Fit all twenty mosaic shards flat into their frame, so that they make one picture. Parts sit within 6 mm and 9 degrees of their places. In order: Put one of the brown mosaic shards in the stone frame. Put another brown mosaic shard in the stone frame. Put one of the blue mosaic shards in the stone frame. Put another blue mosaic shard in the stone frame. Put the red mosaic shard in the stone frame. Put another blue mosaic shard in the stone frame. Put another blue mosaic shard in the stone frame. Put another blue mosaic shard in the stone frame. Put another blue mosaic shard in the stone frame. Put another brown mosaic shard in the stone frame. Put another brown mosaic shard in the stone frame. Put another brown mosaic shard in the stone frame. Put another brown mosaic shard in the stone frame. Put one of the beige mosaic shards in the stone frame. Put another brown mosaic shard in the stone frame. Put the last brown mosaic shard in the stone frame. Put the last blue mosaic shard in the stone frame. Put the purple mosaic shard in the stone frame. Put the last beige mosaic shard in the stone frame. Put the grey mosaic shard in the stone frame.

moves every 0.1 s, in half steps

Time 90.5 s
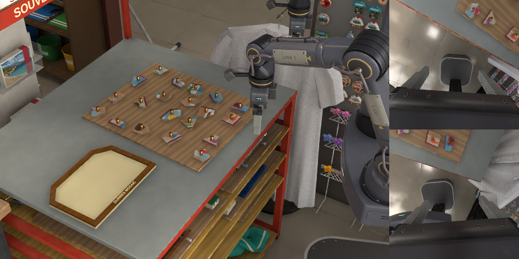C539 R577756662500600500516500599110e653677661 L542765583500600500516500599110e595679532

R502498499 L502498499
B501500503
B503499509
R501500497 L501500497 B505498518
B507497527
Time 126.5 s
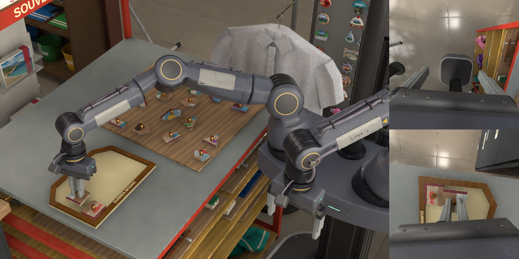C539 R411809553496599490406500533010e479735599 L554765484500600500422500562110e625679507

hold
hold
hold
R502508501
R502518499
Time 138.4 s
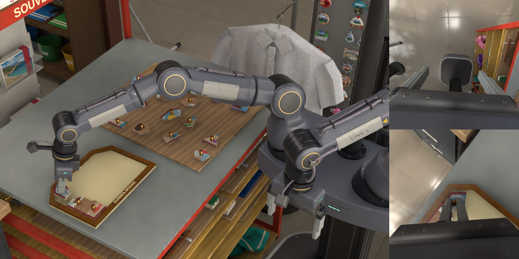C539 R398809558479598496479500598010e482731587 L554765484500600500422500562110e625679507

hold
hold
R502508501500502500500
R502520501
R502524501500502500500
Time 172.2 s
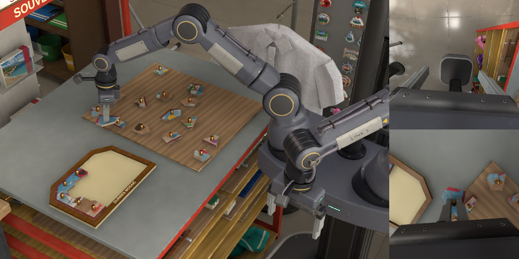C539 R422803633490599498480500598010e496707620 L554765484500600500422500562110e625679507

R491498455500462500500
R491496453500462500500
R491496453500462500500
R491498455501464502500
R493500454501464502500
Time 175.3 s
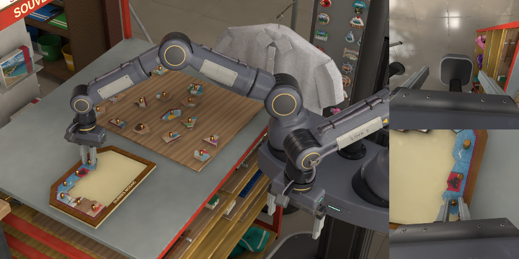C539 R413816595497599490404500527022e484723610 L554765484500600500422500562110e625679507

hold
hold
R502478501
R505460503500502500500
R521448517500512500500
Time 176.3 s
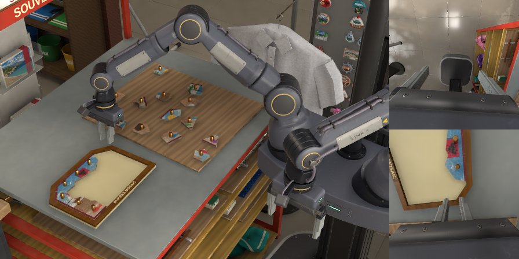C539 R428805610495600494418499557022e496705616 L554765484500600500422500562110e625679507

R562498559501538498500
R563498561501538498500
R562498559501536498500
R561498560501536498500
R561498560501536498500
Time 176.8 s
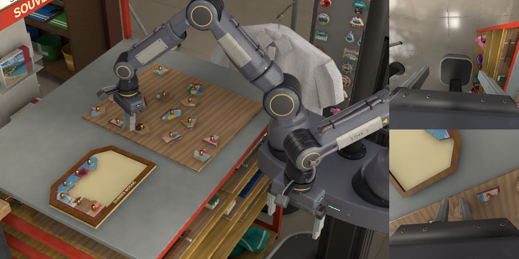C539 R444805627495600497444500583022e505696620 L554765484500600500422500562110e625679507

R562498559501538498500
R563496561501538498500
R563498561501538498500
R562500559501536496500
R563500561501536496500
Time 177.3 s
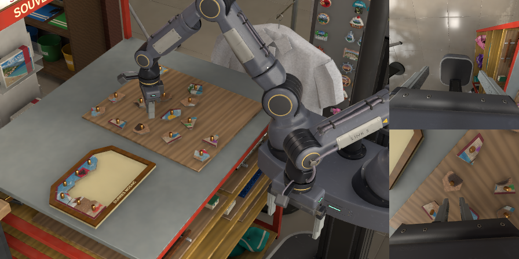C539 R459805642497600499473500596022e513691623 L554765484500600500422500562110e625679507

R563504561501538498500
R559508556501536498500
R556512553501532498500
R545514541499526498500
R532512531499518498500
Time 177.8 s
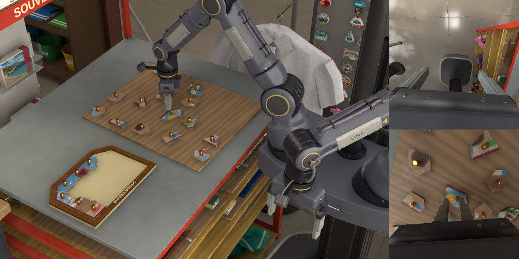C539 R475808657500600500506500600022e515690626 L554765484500600500422500562110e624679507

R519508515499510498500
R510504506
hold
hold
hold
R500508500
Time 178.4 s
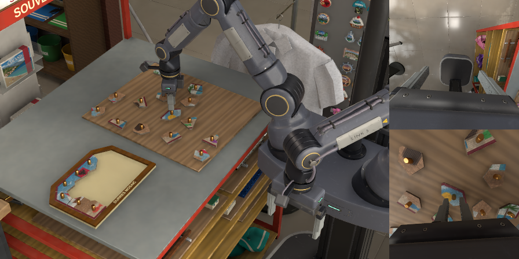C539 R476809658500600500509500600022e515691627 L554765484500600500422500562110e625679507

R500518500
R502524499
R504524499
R502520501
R502514501
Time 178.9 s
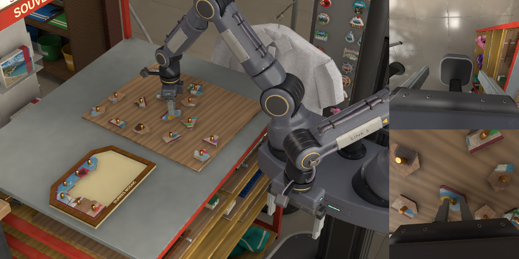C539 R476816658500600500509500600022e511694628 L554765484500600500422500562110e625679507

hold
hold
R502498499501500502477
R502498499
hold
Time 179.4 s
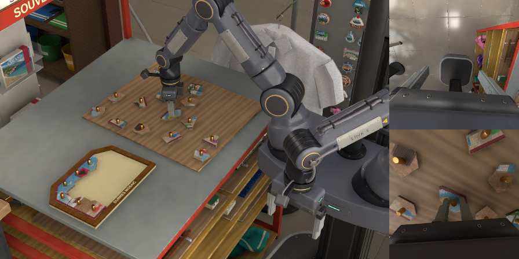C539 R476817658500600500509500600022e511694628 L554765484500600500422500562110e625679507

hold
hold
hold
hold
hold
R502480499
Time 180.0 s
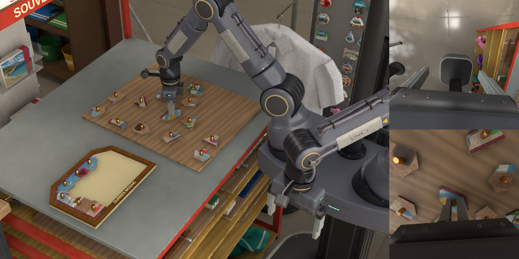C539 R476817658500600500509500600010e511694628 L554765484500600500422500562110e625679507

R499460498
R487444485500506500500
R470440467500512500500
R451454445500518500500
R437476431500524500500
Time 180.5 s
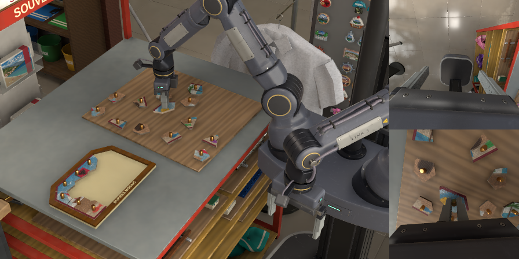C539 R469804651500600500517500599010e516689623 L555765484500600500422500562110e625679507

R428492423500526500500
R428498423498526501500
R429498425498526501500
R431498426500526500500e464524475
R431498424501526502500
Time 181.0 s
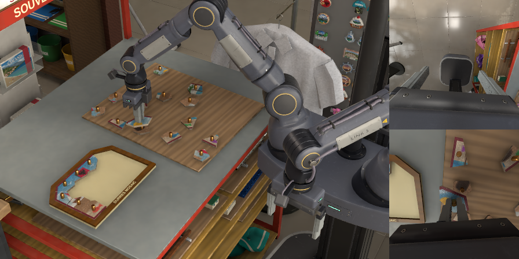C539 R449803631501600501541499591010e507693615 L554765484500600500422500562110e625679507

R428500423499526502500
R428506423498526501500
R432512428500524500500
R441518438501520502500
R458520454499516502500
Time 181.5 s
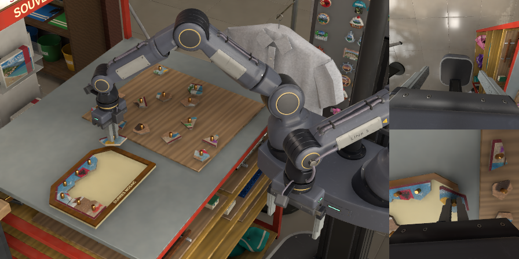C539 R429806610501600501560499580010e495704605 L554765484500600500422500562110e625679507

R473516470499512502500
R487510485
R496504495500502500500
hold
hold
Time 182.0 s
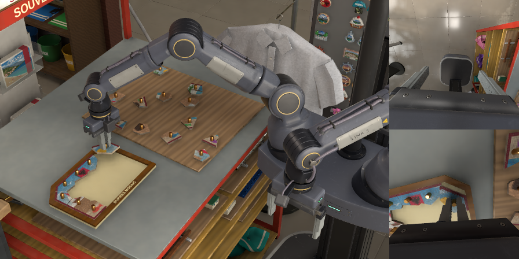C539 R425809606500600500565500576010e492708602 L554765484500600500422500562110e625679507

hold
R504508501
R504520501
R502526501
R501522502
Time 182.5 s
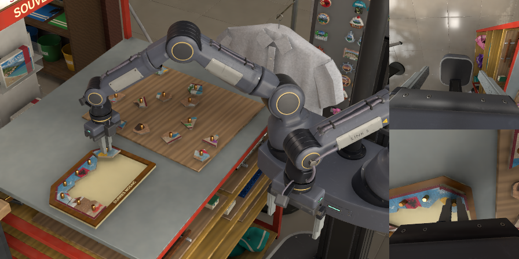C539 R425814606500600500565500576010e490710602 L554765484500600500422500562110e625679507

R501516502
R501508504
R503504503
R502502501500500500513
hold
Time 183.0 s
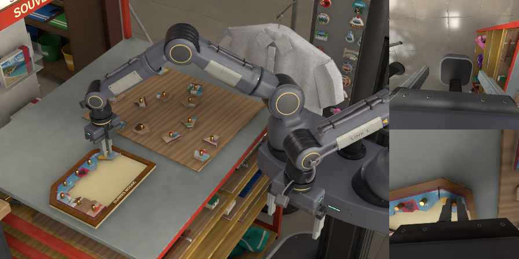C539 R425817606500600500565500576010e489712602 L554765484500600500422500562110e625679507

hold
hold
hold
hold
hold
hold
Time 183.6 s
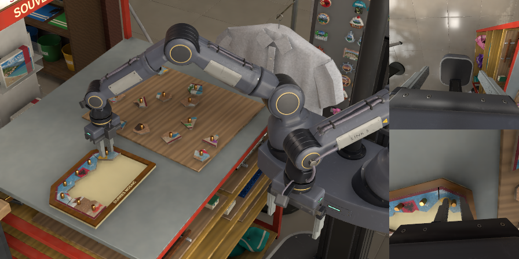C539 R425817607500600500565500576023e489712602 L554765484500600500422500562110e625679507

R502480499
R508462500
R533448499501508502500
R562446499500518500500
R584462497500526500500
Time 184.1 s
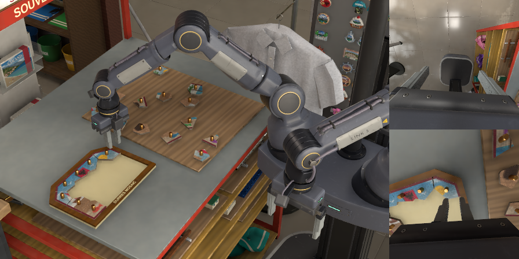C539 R434806606500600500572500570023e496703602 L554765484500600500422500562110e625679507

R601482498500530500500
R610494498500530500500
R612498498500532500500
R611498496499532498500
R609498496499532498500
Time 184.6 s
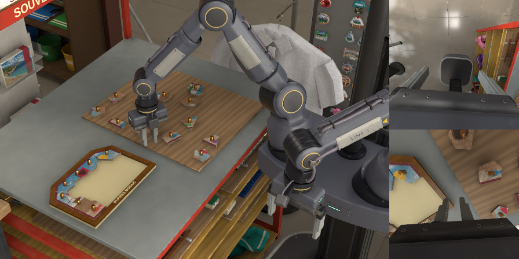C539 R463805605500600500589500545023e513687604 L554765484500600500422500562110e625679507

R610500498500532500500
R612502498500530500500
R611504496499530498500
R607508497499530498500
R591512499500526500500
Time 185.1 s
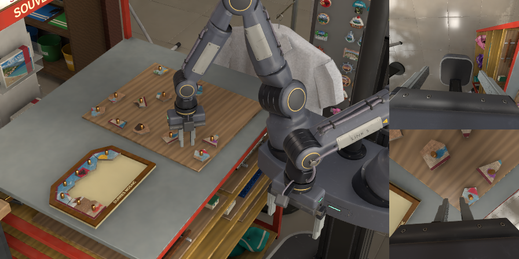C539 R492807605500600500598500518023e528679610 L554765484500600500422500562110e625679507

R572516498500522500500
R548514499499514498500
R527508501499508498500
R513504501
hold
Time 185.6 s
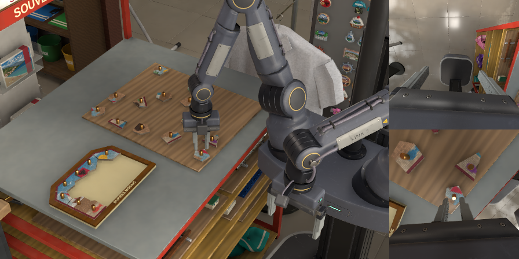C539 R501809604500600500600500508023e530678611 L554765484500600500422500562110e624679507

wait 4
R502500501
hold
hold
hold
R502508499
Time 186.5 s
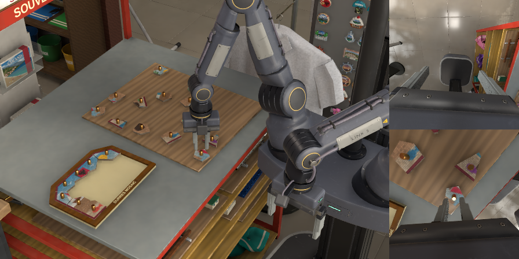C539 R501810605500600500600500509023e530678611 L554765484500600500422500562110e625679507

R502520501
R503526503
R501524504
R502518501
R502512501
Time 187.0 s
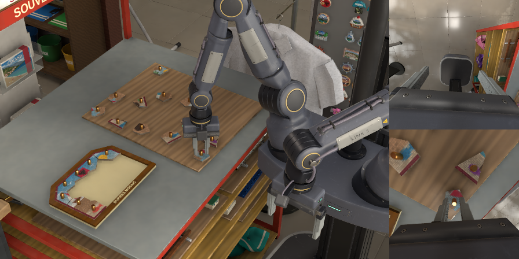C539 R501816605500600500600500509023e522682606 L554765484500600500422500562110e625679507

R502506501
hold
hold
R502498499500500500477
hold
hold
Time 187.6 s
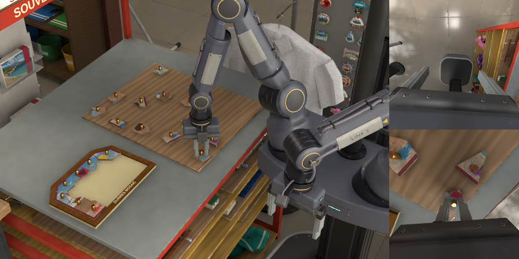C539 R501817605500600500600500509012e521682606 L554765484500600500422500562110e625679507

hold
hold
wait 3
R502480501
R500462500501498502500
R492450494501488502500
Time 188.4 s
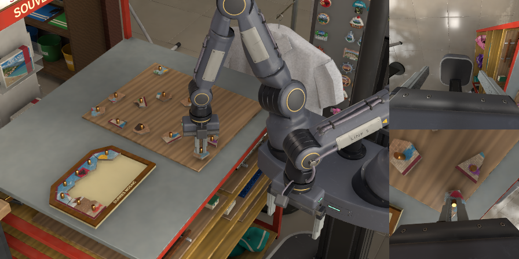C539 R501813605500600500600500509010e526680608 L554765484500600500422500562110e625679507

R481448491500478500500
R470460488500470500500
R467478485500464500500
R464488483500462500500
R465492485500462500500
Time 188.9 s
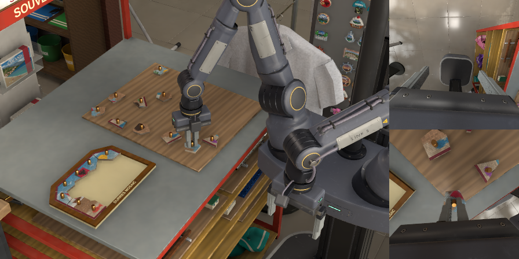C539 R493804601500600500593500537010e532678612 L554765484500600500422500562110e624679507

R465494485500462500500
R465496485500462500500
R465498485500462500500
R465498485501462502500
R465498485501464502500
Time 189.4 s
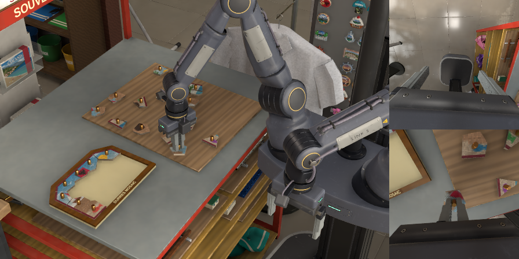C539 R482803597500600500573500568010e526680607 L554765484500600500422500562110e625679507

R465498485500464500500
R464498483500462500500
R465500485500462500500
R467498485498462501500
R465498485498462501500
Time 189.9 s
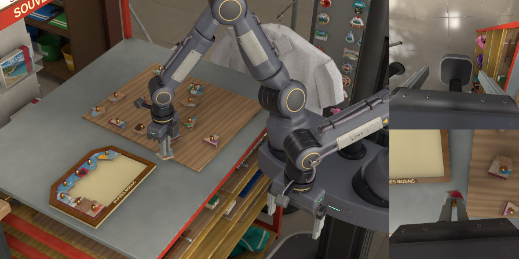C539 R472804592500600500545500590010e519683604 L554765484500600500422500562110e625679507

R465498485500464500500
R467498485501464502500
R467498485501462502500
R465498485500462500500
R465498485500462500500
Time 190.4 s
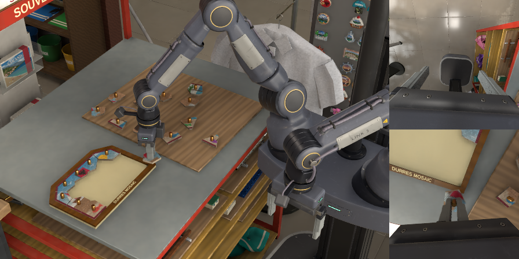C539 R462804588500600500510500600010e513687601 L554765484500600500422500562110e625679507

R467498485500464500500
R467498485500462500500
R465498485501462502500
R465498485501464502500
R464496483500462500500
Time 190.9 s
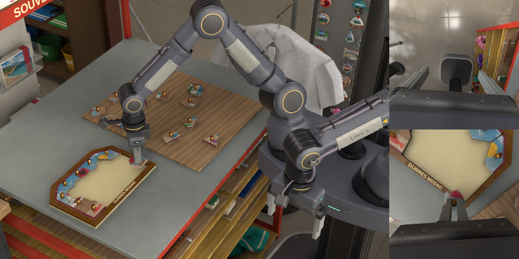C539 R452804583500600500475500597010e507691600 L554765484500600500422500562110e625679507

R465498485500462500500
R465498485500462500500
R467498485501464502500
R466498483501462502500
R464496483498462501500
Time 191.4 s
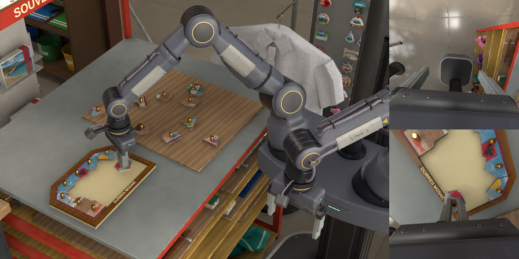C539 R441804579500600501442499581010e501697598 L554765484500600500422500562110e625679507

R465496485500462500500
R467498486500464500500
R467498485501464502500
R465498485501462502500
R464498483500462500500
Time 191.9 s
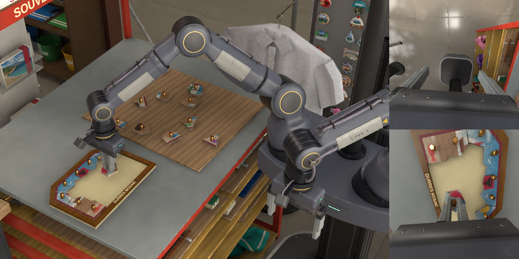C539 R431804575500600501417500556010e495704597 L554765484500600500422500562110e625679507

R465500485500462500500
R465500485500462500500
R466500483499462502500
R465502485499462502500
R465504485500464500500
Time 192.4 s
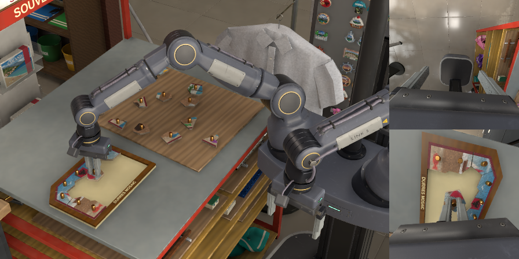C539 R421804570500600500403500522010e488713595 L554765484500600500422500562110e625679507

R465504485500464500500
R466506483501462502500
R467510485501462502500
R469514486500466500500
R471516487500468500500
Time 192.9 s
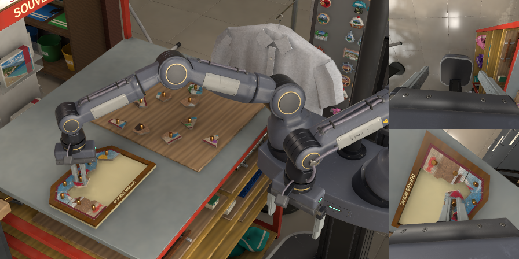C539 R411807566500600500401500488010e482728591 L554765484500600500422500562110e625679507

R481512491501478502500
R490506494501488502500
hold
hold
R502498501
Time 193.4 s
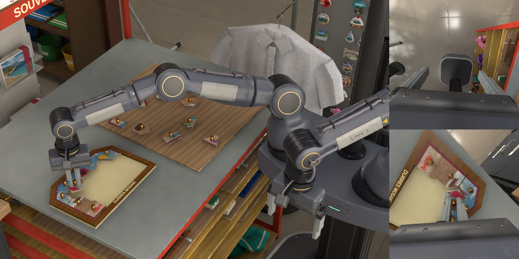C539 R407810565500600500403500476010e481734588 L554765484500600500422500562110e625679507

hold
R502500501
R502506501
R502516501
R504522501500498500500
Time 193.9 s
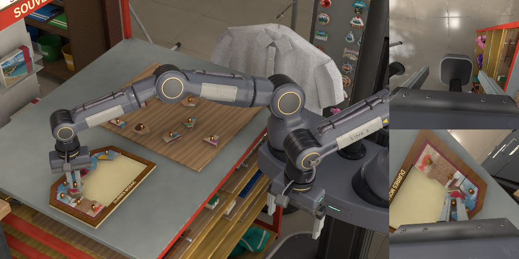C539 R407813565500600500403500476010e480735588 L554765484500600500422500562110e625679507

R504522499
R500516500
R498508501
R500504500
R502502499500500500513
